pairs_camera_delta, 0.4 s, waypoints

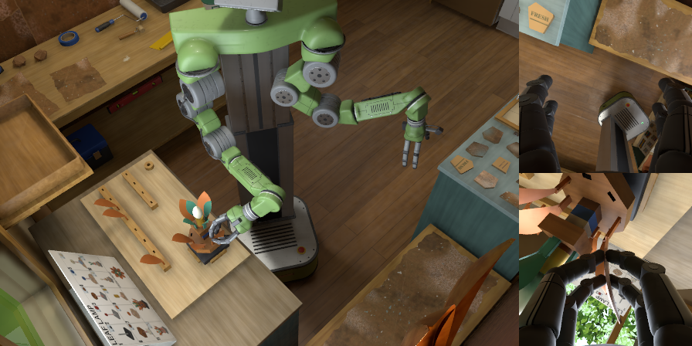R -149 214 1555, -75 53 39, 58 82 0, 0, tips 18 -6 146, 18 7 145, -18 6 146, -18 -6 146. L 585 -86 1688, 26 62 74, -48 75 -46, 126, tips 18 74 147, 18 -74 147, -18 -74 147, -18 74 147. Base. Camera 1540, -6 -60 -80

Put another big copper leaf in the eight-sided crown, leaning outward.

R: position x=-6 y=+6 z=-1 rotation rx=+3.2 ry=+2.9 rz=-2.4 thumb thumb_x=+0 thumb_y=+21 thumb_z=-12 index index_x=+0 index_y=-28 index_z=-17 middle middle_x=+0 middle_y=-30 middle_z=-18 ring ring_x=+0 ring_y=+30 ring_z=-18 | L: position x=+0 y=+0 z=+0 | base forward=+0 left=+0 turn_left=+0.0
